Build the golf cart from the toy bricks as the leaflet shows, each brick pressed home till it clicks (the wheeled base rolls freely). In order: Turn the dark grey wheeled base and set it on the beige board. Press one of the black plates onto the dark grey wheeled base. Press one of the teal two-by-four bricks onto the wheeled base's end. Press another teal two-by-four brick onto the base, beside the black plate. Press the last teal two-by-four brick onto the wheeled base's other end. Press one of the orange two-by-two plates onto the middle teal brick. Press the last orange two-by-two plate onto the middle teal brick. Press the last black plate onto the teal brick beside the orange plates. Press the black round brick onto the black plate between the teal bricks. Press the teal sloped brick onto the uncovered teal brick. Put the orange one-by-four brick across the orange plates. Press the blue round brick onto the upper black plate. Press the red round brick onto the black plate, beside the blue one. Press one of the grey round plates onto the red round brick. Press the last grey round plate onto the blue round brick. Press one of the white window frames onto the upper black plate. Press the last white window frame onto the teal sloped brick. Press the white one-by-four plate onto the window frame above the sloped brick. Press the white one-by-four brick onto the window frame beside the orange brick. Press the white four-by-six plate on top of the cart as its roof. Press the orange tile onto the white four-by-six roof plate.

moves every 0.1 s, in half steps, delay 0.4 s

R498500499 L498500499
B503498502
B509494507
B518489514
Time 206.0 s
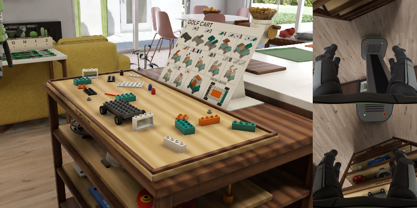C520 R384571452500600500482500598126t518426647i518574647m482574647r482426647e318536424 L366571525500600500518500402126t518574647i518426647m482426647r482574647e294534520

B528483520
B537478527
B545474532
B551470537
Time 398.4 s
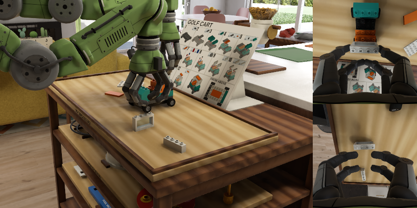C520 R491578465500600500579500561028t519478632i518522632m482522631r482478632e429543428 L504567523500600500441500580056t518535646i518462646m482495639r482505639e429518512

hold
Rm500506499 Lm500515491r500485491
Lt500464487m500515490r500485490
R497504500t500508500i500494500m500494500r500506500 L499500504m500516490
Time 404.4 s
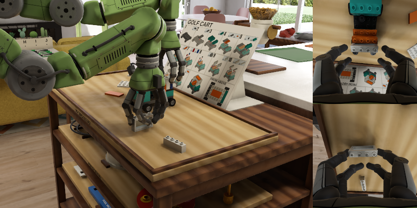C520 R491590465500600500579500561057t519460646i518533646m482506638r482494638e427549426 L505573524500600500439500579079t518547646i518452647m482456646r482543646e429520513

R495452582499418499500 L459516601501540501500
R494466592500406500500 L460516599501542501500
R494472589500402500500 L460516597500544500500
R494474589501400501500 L460516597500546500500
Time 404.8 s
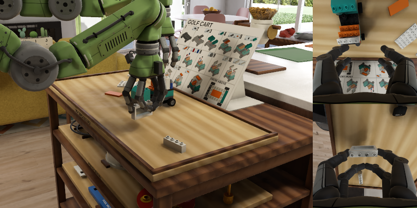C520 R491580468500600501572500570056t519461646i518533646m482505639r482495639e430542428 L500565538501600500451500587075t518545646i518454647m482456646r482544646e426517519

R493476591501400501500 L460514597501546501500
R494478592503410500500 L460514597503546500500
R495482591501422499500 L459516595501544499500
R496496572501446499500 L459516595500542500500
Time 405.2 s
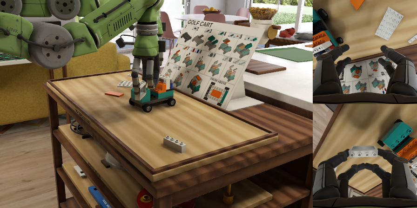C520 R490571489500600499506501600056t519461646i518533646m482505639r482495639e437531440 L491569562500600499485501599074t518545646i518455647m482456646r482544646e421517531

R496514543503472500500 L460514597501540499500
R496518516503490500500 L463516594503536500500
R499508501 L463516588503530500500
L469520569501522499500
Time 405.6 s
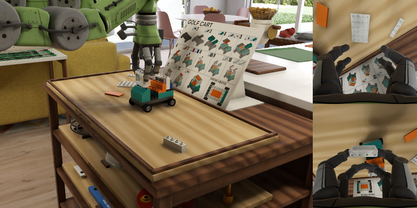C520 R489567506500600499451501587056t519461646i518533646m482505639r482495639e442526450 L484572580500600499514501599074t518545646i518455647m482456646r482544646e419516539

L478526545501512499500
L488522522
L497510506
hold
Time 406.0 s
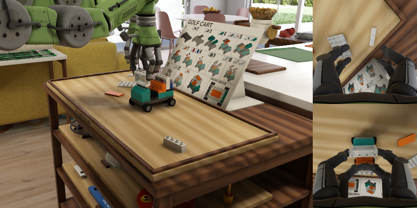C520 R489570513500600499439500579056t519461646i518533646m482505639r482495639e443526454 L476576601500600499540501592074t518545646i518455647m482456646r482544646e417511550

hold
hold
hold
hold
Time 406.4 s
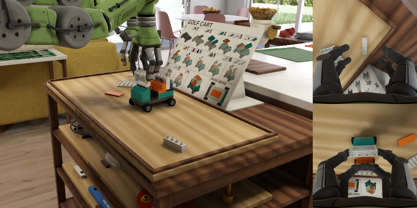C520 R489570513500600500440500580056t519461646i518533646m482505639r482495639e443526453 L473581608500600499545501589074t518545646i518455647m482456646r482544646e417511554

R500498494 L498496493
hold
hold
hold
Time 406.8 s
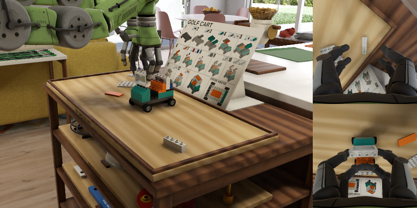C520 R489570512500600500440500580056t519461646i518533646m482505639r482495639e443526453 L473581608500600500545500589074t518545646i518455647m482456646r482544646e417511554

hold
Lm500499500r500501500
Lt500504501i500496501m500495501r500505501
Lt500513502i500487502m500486502r500514502
Lt500523501i500477501m500477501r500523501
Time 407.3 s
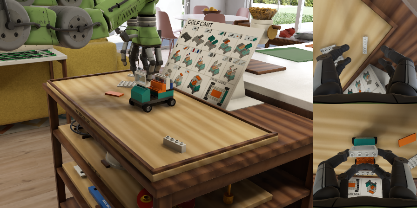C520 R489570512500600500440500580056t519461646i518533646m482505639r482495639e443526453 L473580607500600500545500589074t518545646i518455647m482455647r482545646e417511554

Lt500522500i500476499m500476499r500524499
Li500483498m500483498r500517498
Rm500483490r500517490 Lt500509498
hold
Rr500516490 Lt500502499
Rr500517490 L498494496t500494500i500503500m500503500r500497500
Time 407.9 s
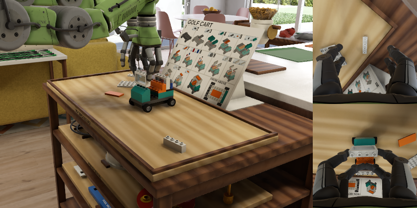C520 R489570512500600500440500580056t519461646i518533646m482505639r482495639e443526453 L473580607500600500545500589116t518566648i518434648m482434648r482566648e417511554

R497500500 L498478496t500486500i500508500m500508500r500491500
R499502504500502500500 L498464496t500487500i500511500m500512500r500488500
R500504503 L497478497t500490500i500511500m500511500r500489500
R500504497m500482490 L496508496t500494500i500511500m500511500r500489500
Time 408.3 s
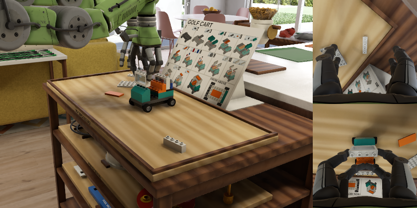C520 R489570512500600500440500580056t519461646i518533646m482505639r482495639e443526453 L473580607500600500545500589126t518575646i518426647m482426647r482574647e417511554

R500506494 L497546497t500496500i500511500m500511500r500489500
R501506496 L498572496t500496500i500511500m500511500r500489500
R499504499 L498568496t500495500i500511500m500511500r500489500
R496502502 L498548496t500493500i500511498m500511497r500489496
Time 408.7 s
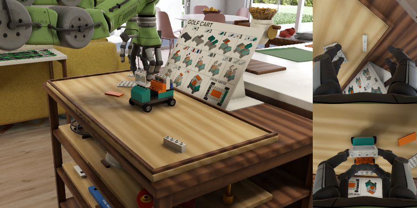C520 R489570513500600500440500580056t519461646i518533646m482505639r482495639e443527454 L474576607500600500545500589107t518560647i518437647m482438647r482562647e417510554

L500524497t500492500i500511493m500511492r500489491
R497504497 Lt500492500i500512488m500512487r500488486
R497512494 Lt500492496i500512485m500512486r500488487
R497518494 L497498497t500491493i500511490m500511491r500489492
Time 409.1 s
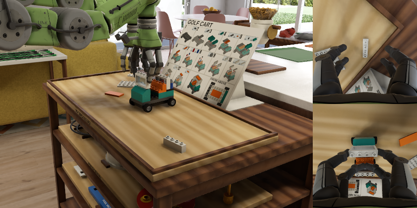C520 R490571513500600500440500580056t519461646i518533646m482505639r482495639e443527454 L473588607500600499545501589088t518554647i518450647m482450647r482549647e418513554

R495524493 Lt500491490i500510495m500510496r500489497
R495528493 Lt500488487i500510499m500509499r500494499
R498520496 Lt500490490i500506499m500506499r500494499
Lt500492494i500504499m500504499
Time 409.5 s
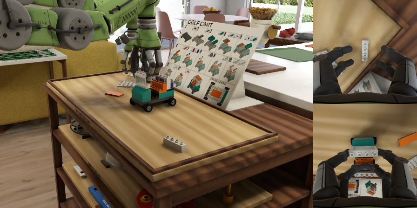C520 R489571513500600500440500580056t519461646i518533646m482505639r482495639e443528454 L473592607500600500545500589063t518544646i518466636m482466635r482533634e418514555

Lt500494499m500502500r500497500
Lt500495500
Lt500495500i500501500
Lt500496499i500502499m500502499r500498499
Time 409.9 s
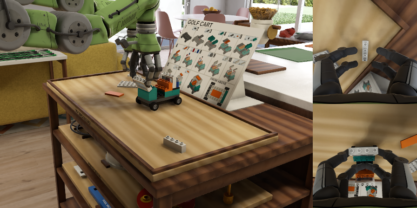C520 R489575512500600499440500580056t519461646i518533646m482505639r482495639e443530453 L473592607500600500545500590037t518531632i518477631m482477631r482524631e418514555

R500500497i501450477r500518490 Lt500495498i500505498m500505497r500495497
R500500497 L498498496t500500499i500501500m500501500r500499500
Ri501450477 Lt500500501i500499501m500499501r500501501
Ri501450476m500482489 L497496494
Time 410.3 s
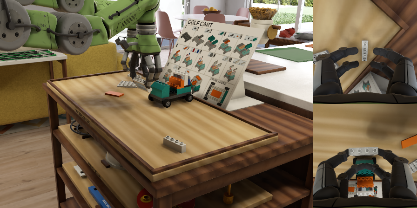C520 R489575512500600500440500580056t519461646i518533646m482505639r482495639e442530453 L473592607500600500545500589030t518524631i518478630m482479631r482521631e418514555

hold
hold
hold
Ri501450476
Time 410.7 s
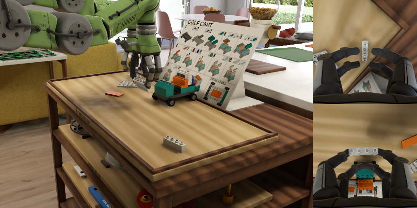C520 R489576512500600500440500580056t519461646i518533646m482505639r482495639e442530453 L473592607500600500545500589025t518521630i518481630m482481630r482519630e418514555

Ri501450476
Ri501450476
Ri501450476
Ri501450476 L497502497
R500498500i501450476 L499512499
R501494501i501450476 L499518499
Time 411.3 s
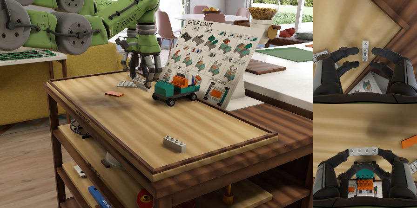C520 R489576512500600500440500580056t519461646i518533646m482505639r482495639e442530453 L473592607500600500545500589026t518521631i518479630m482479631r482520631e418515554

R501486501i501450476 L499518499
R501478499i501450476 L499518499
R500474497i501450476 L497514497
R498478496i501450476 L497508494
R497488497t499537489i501450476
